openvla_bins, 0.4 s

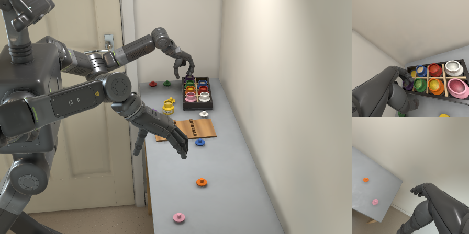R -42 85 1164, 1 85 53, 100 -4 6, 96, tips 15 -12 123, 21 106 124, 4 106 125, -13 107 122, -28 104 102. L 34 -191 2039, 2 84 54, -82 32 -47, 46, tips 15 -16 124, 24 -77 125, 6 -77 125, -10 -40 66, -21 -39 60. Base. Camera 1030, -1 -85 -53

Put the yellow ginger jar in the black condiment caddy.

128 128 128 128 128 128 255 128 128 128 128 128 128 128 128 128 128 128 128 128 128 128 97 167 67 127 110 118 123 128 128 128 128 128 128 128 128 128 128 128 128 128 128 128 128 128 128
